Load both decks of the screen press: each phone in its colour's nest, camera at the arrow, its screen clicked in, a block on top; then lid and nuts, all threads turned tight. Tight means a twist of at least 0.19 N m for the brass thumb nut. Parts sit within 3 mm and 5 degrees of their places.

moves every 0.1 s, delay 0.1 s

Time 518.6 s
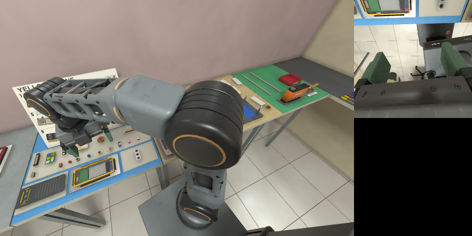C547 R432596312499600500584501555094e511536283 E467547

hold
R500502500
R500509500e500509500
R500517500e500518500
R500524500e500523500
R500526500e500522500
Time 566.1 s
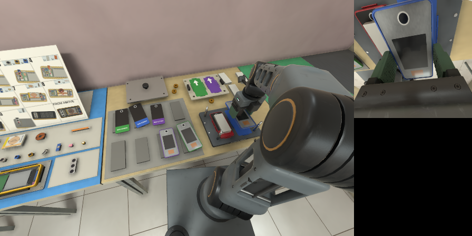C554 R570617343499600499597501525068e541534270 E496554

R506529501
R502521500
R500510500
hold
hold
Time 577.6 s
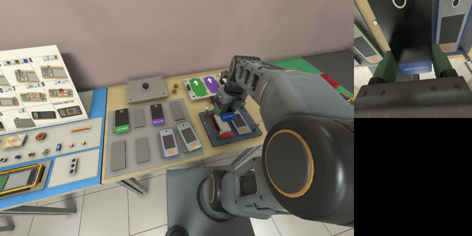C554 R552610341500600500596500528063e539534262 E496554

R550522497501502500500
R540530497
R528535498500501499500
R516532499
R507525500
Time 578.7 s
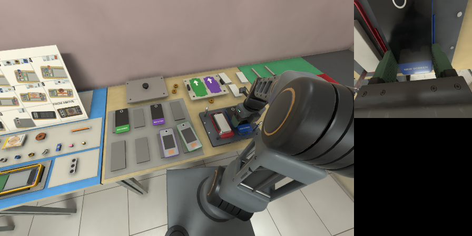C554 R574628340500600500597500525063e543534275 E496554

R501507499500499499500
R500506500
hold
hold
hold
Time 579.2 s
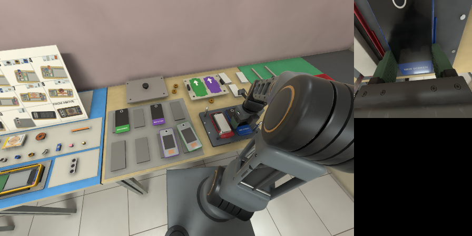C554 R574631340501600500596499526063e544534276 E496554

R500501500500500500510
R500501500500500500506
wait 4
R500499500
R500496500
R500494500
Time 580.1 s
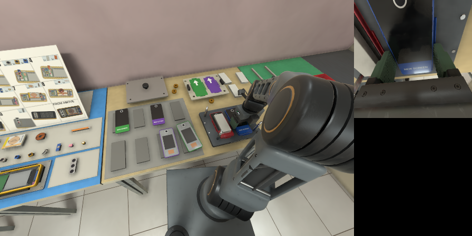C554 R574631339501600500597499526069e544534276 E496554

hold
hold
hold
R500500500500500500465
hold
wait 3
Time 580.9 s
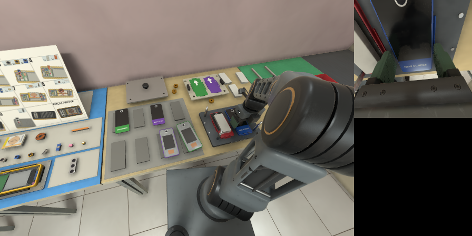C554 R574629339501600500597499526069e543534275 E496554

hold
hold
hold
hold
hold
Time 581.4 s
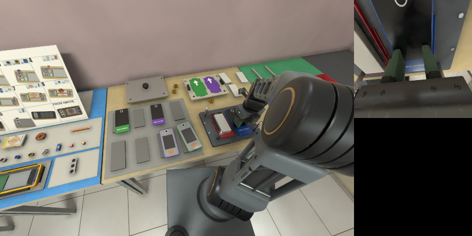C554 R574629339501600500597499526034e544534275 E496554

R500500502
R499500506
R498501509
R497501510500501500500
R497503508
R498505506
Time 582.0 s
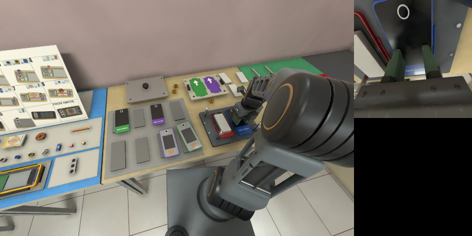C554 R573630343501600500597499525034e544534277 E496554

R499507504501500500500
R500509502
R500511502
hold
R500508502500501500500
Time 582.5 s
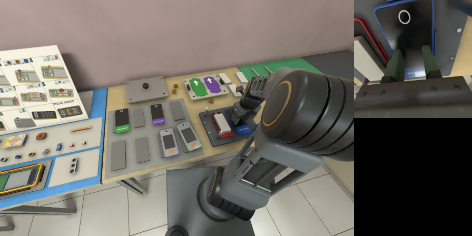C554 R573631345501600501597499525034e545535280 E496554

R500504502
R500500502
R500496502
R500495501
hold
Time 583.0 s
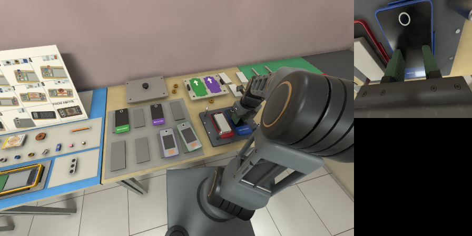C554 R572630344501600501597499525034e545535279 E496554

R500499500
hold
hold
R500493500500500500525
R500485500
R500473502
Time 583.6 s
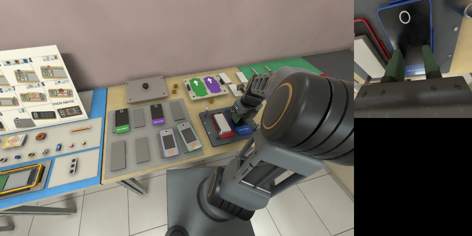C554 R572627344501600501597499524034e544534278 E496554

R501466506
R504463517
R506465529
R508476541499501500500
R510488548500502500500
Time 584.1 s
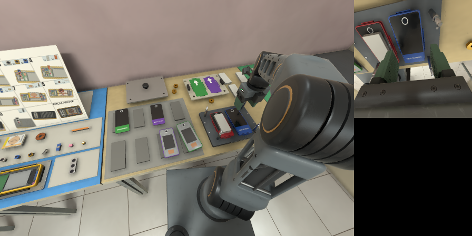C554 R574610353501600501597499524059e544534276 E496554

R511499551500502500500
R511506552500502500500
R510511551
R510515550501502500500
R510519548
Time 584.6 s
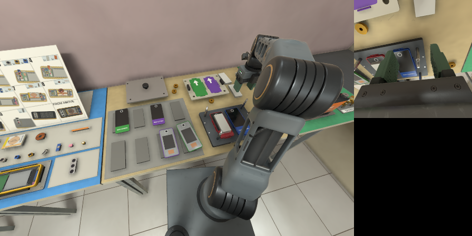C554 R579611379501600500598500521059e551541299 E496554

R509524545501501500500
R507528536
R505528525501501500500
R503524515
R502518507
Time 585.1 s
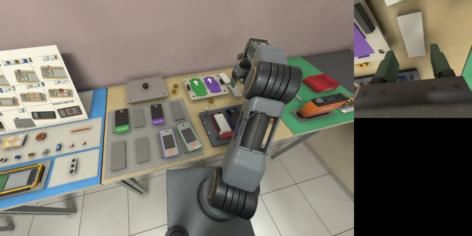C554 R583623397500600501598500519059e557555318 E496554

R501510502
hold
hold
hold
R499505499
R499510499
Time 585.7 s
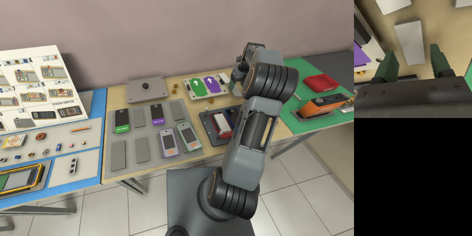C554 R583627398500600501598499519059e557557320 E496554

R499514499
R500516500
R500514500
R500511500
hold
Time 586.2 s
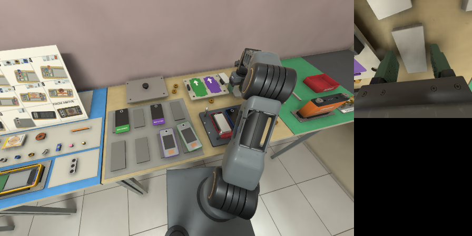C554 R583633398500600501598499519059e558558321 E496554

R500502500
hold
hold
R500500500499500500476
hold
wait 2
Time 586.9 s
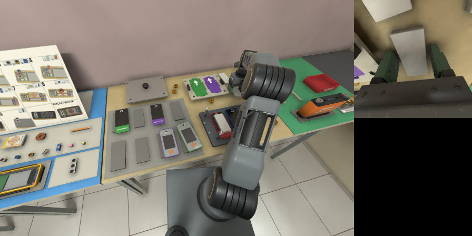C554 R583635398500600500598500519059e558559322 E496554

hold
hold
hold
hold
R500496500
R500488500
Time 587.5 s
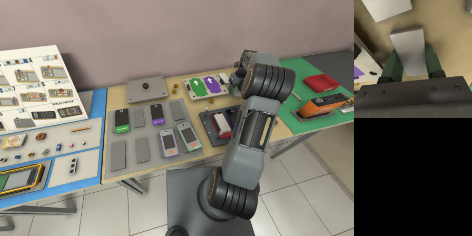C554 R583635398500600500598500519042e558559322 E496554

R500476499
R499465496
R498458488
R496456476500499500500
R493460464
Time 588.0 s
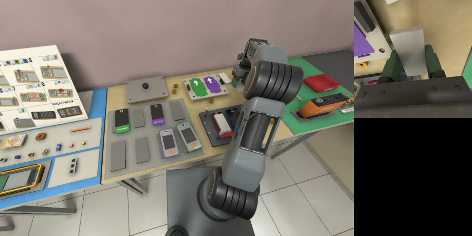C554 R582619394500600501598499519042e556554317 E496554

R491469454500499500500
R490480449500498500500
R490487446
R489493445499498501500
R489500445499498501500
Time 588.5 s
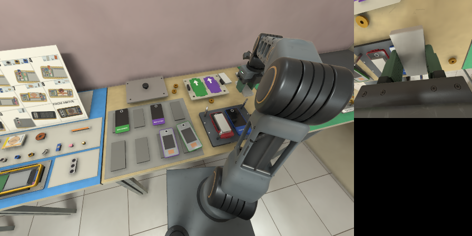C554 R577607370501600502598499522042e550539295 E496554

R489510446499498500500
R490522451
R492532461
R495538475
R498535488
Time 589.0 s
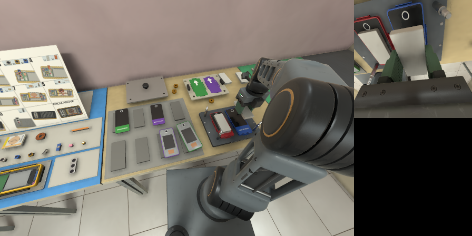C554 R573617346500600501597499524042e543534275 E496554

R499527495
R500516499
hold
hold
R500499500
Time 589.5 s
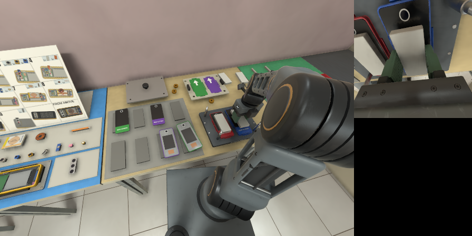C554 R572627344500600500597500524042e544534277 E496554

hold
R500502500500499500500
R500505500
R500507500
R500507500
R500505500
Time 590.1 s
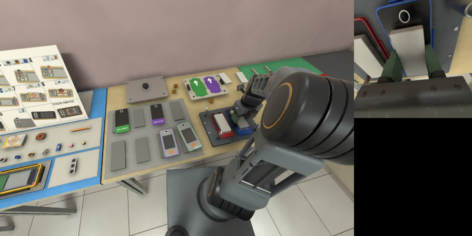C554 R573629344500600501597499525042e544534278 E496554

hold
hold
hold
R500500500500500500512
hold
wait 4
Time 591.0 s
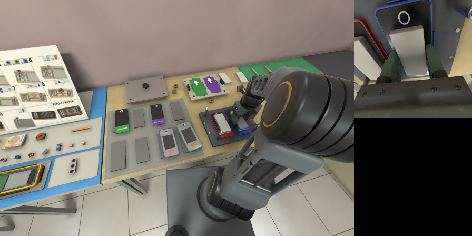C554 R573630344500600500597499525049e545535279 E496554

R500497500
R500492500
R500488500
R500488500
R501491500
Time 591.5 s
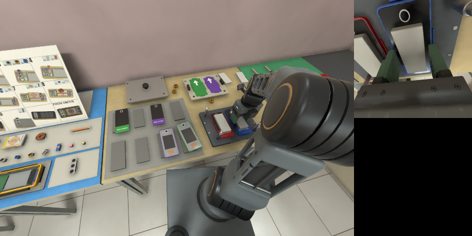C554 R572627344500600500597499525054e544534277 E496554

hold
R500499500
hold
hold
R497495504500500500468
R492491508
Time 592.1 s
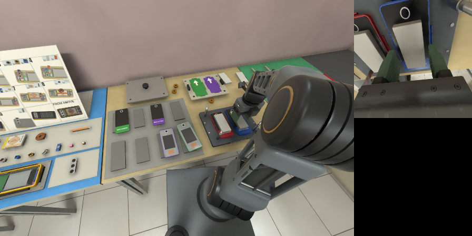C554 R573625344500600501597499525054e544534276 E496554

R483489516
R475490523
R467493531
R463495534
R461497537
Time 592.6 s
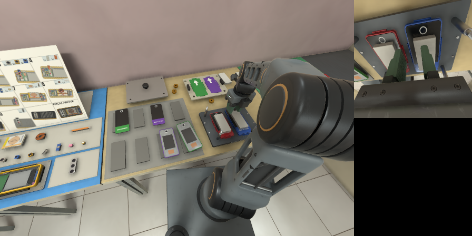C554 R563620353501600500597499525025e543535279 E496554

R461498537
R461499537
R460499537
R460499537
R461499537
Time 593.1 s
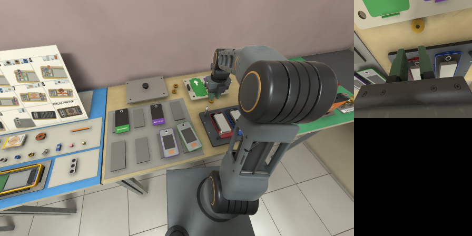C554 R542619372501600500597499525022e540538294 E496554

R461500537
R462501536
R465502533
R470503528
R479504520
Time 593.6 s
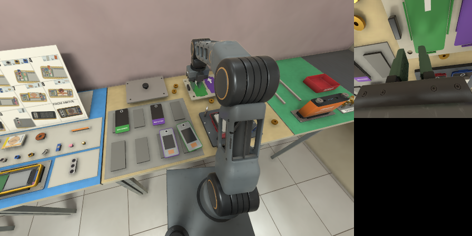C554 R522619390500600500597500525022e534547310 E496554

R486505513
R494504506
hold
hold
hold
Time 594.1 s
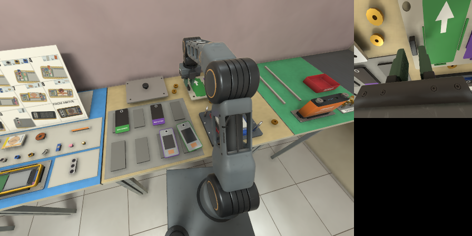C554 R515620397500600500597500525022e531551316 E496554

R500504500
R500509500
R500514501
R501516501
R501514500
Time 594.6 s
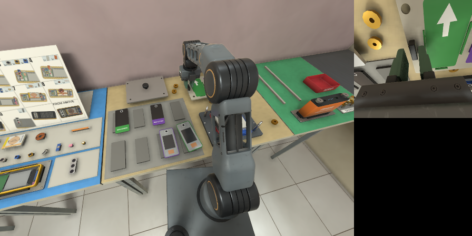C554 R515625397500600500597500525022e530552317 E496554

R500510500
hold
R500502500
hold
hold
R500500500501500500478
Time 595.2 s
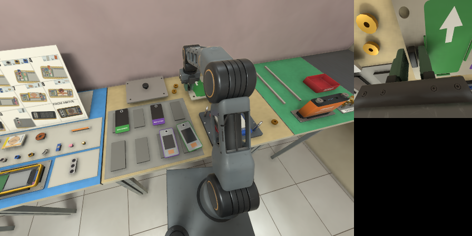C554 R516628397500600500597500525022e530553318 E496554

hold
hold
hold
hold
hold
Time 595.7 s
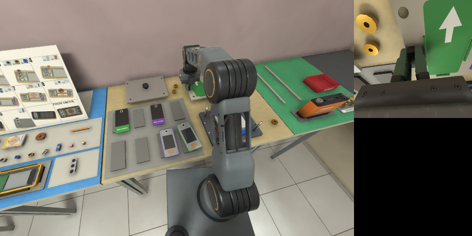C554 R516628397500600501597500525011e530553317 E496554

R500498500
R500492500
R501484498
R503473493
R505464487
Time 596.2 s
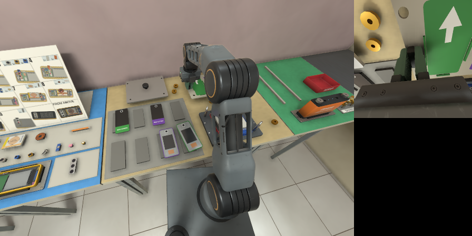C554 R516624396499600501597501525011e531552316 E496554

R509461476500500499500
R513465466
R516472457
R517479453
R517486451
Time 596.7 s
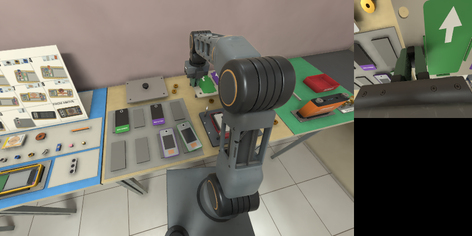C554 R522608380499600501597501525011e534541301 E496554

R518490449
R519493448
R518494449
R518496449
R518499450
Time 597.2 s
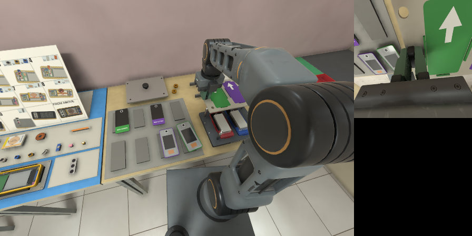C554 R531604354499600501597501525011e539534275 E496554

R517504455
R513508463499500499500
R509511476
R505512487
R502508495
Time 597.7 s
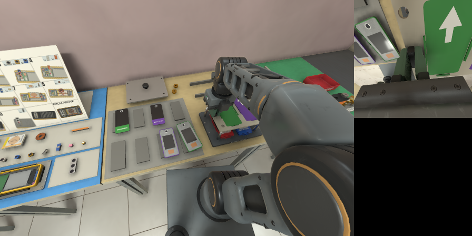C554 R537608336499600501597501525011e540534255 E496554

hold
hold
hold
R501504501501500498500
R501510501
R500514500501500498500
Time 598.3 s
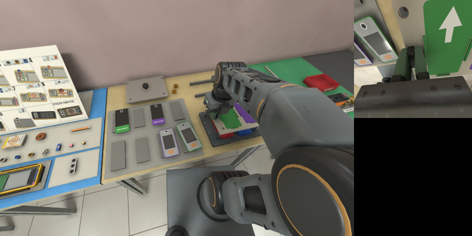C554 R538610335500600501597500525011e540534255 E496554

R500514500
R500513500
R501512500
R501509500
R500506500
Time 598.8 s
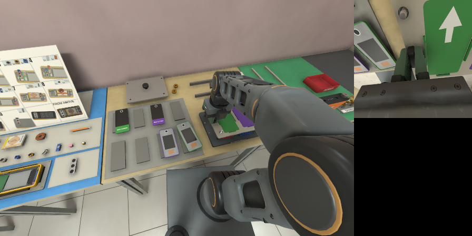C554 R538618335500600501597500525011e540534257 E496554

R500503500
hold
hold
hold
R500503500
R500508500
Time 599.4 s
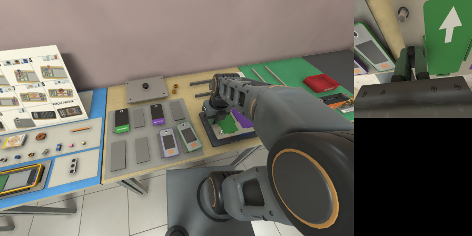C554 R538619335500600501597499525011e540534258 E496554

R501511500
R501511500
R500509499
R500507500
hold
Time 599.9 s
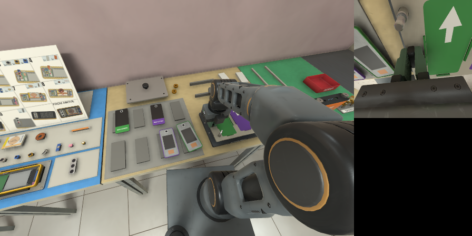C554 R538625335500600501597500525011e540534261 E496554

hold
R500502500500500500510
R500502500500500500508
hold
hold
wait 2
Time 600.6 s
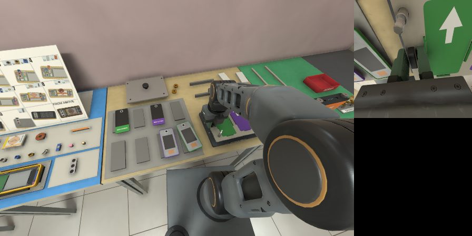C554 R538626335501600501597499524019e540534262 E496554

R500498500
R500493500
R500487500
R500485500
R500486500
R500492500
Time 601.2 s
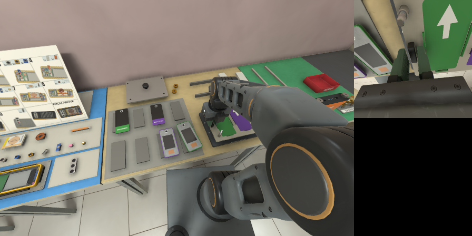C554 R538622335501600502597499524019e540534259 E496554

hold
hold
R497494499500499500540
R492490496500499500540
R481490491500497500540
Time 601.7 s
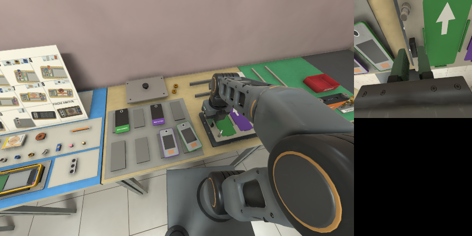C554 R537618335501600502597499525019e540534258 E496554

R470495487500495500540
R461502483500493500540
R458508482499492501540
R462515483499492501536
R471520487499495501500
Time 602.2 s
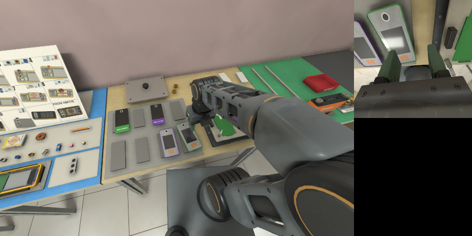C554 R520618327500600501594499535055e544535253 E496554

R483520491499497500500
R492516496
R498509499
hold
R500500500
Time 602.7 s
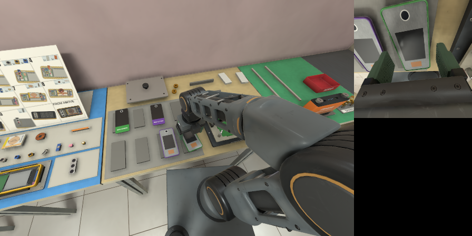C554 R513626324500600500592499539078e544534258 E496554

hold
R500501500
R500504500
R499507500
R499510500
R500512500501500501500
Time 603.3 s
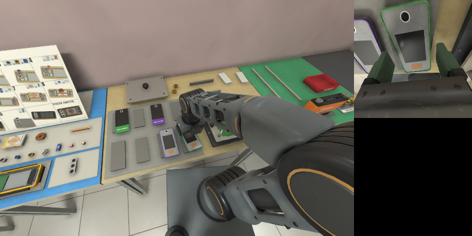C554 R513628324500600500592500539078e543534259 E496554

R500511499
R500508500
hold
R500502500
hold
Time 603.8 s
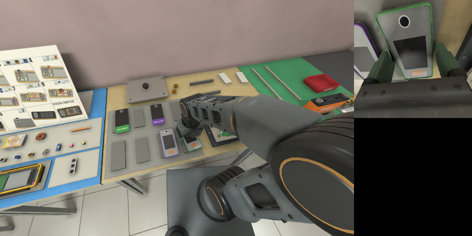C554 R513632324499600501592500539078e542534261 E496554

hold
R500499500500500500482
hold
hold
hold
hold
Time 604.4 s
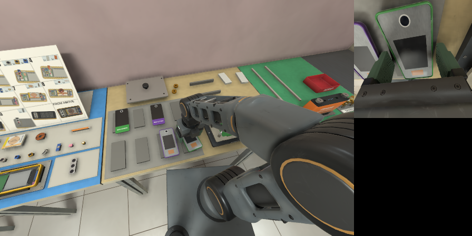C554 R513632324499600501592500539075e542534261 E496554

hold
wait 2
R500499500
R501493501
R502484501
R506473503500501500500
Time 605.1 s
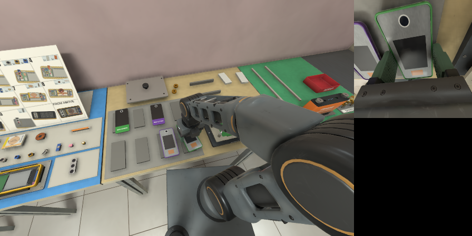C554 R513631324499600501592500539066e543534260 E496554

R512464505
R522460509500502500500
R531460512500503500500
R539467515500505499500
R544474517500506499500
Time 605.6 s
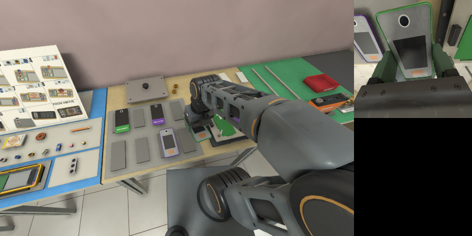C554 R522613328499600501593501536066e544535251 E496554

R548481519500507500500
R549488519500507500500
R546504517500505499500
R539520514500504499500
R524533509
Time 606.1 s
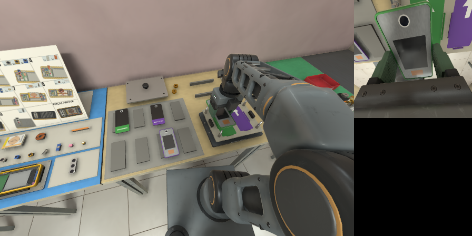C554 R545605337499600501597501526066e539534255 E496554

R510538504
R502532500
R501521499
R500510500
R500504500
